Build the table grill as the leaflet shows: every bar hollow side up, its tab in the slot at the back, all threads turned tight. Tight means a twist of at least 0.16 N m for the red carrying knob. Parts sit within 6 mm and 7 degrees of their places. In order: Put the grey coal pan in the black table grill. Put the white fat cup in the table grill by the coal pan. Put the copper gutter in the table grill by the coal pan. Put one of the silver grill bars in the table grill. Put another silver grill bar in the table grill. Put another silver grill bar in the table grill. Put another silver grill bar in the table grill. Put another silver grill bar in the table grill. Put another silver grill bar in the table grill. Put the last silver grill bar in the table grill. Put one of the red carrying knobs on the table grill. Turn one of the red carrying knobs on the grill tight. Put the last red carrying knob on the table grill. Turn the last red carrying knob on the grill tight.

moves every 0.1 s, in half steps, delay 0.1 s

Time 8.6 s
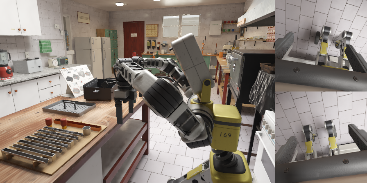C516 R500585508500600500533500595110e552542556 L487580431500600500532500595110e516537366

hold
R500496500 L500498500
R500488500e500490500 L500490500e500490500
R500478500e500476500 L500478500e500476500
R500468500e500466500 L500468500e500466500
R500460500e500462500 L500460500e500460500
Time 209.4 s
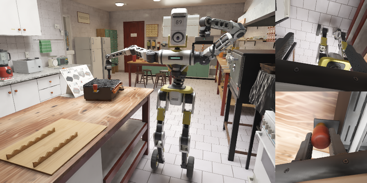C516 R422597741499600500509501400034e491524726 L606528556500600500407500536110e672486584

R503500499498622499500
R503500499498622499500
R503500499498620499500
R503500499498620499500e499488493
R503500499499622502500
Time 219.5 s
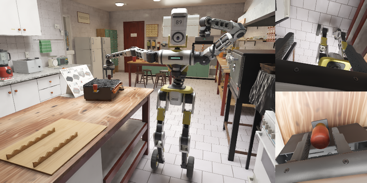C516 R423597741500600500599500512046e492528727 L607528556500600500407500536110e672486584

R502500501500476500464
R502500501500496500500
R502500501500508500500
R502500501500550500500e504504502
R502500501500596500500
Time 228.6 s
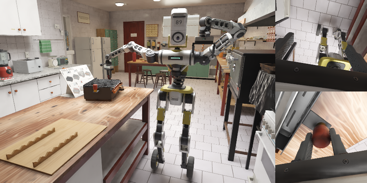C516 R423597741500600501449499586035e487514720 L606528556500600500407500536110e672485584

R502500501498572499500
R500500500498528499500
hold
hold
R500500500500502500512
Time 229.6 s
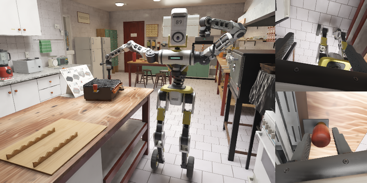C516 R423597741500600500489500599046e485513719 L607528556500600500407500536110e672486584

R500438500
R505406498
R510390492e530446492
R531398477e546432491
R550418464e554416479
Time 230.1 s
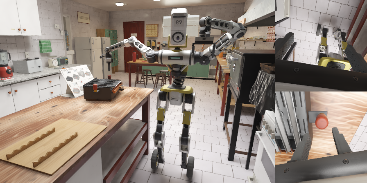C516 R426573739499600500489500599046e492500717 L606528556500600500407500536110e672486584

R553442461e547420469
R544466467e534442469
R524486480
hold
hold
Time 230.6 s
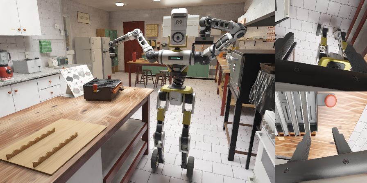C516 R435564732499600500489500599046e500487711 L607528556500600500407500536110e672486584

hold
hold
hold
hold
hold
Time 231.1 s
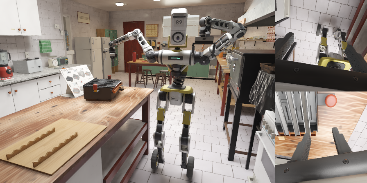C516 R435564732500600500489500599046e500487711 L607528556500600500407500536110e672486584

hold
hold
hold
hold
hold
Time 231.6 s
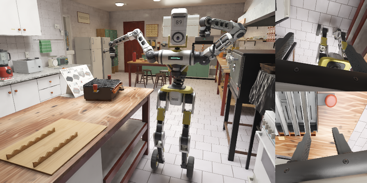C516 R435564732500600500489500599046e500487711 L607528556500600500407500536110e672486584

done
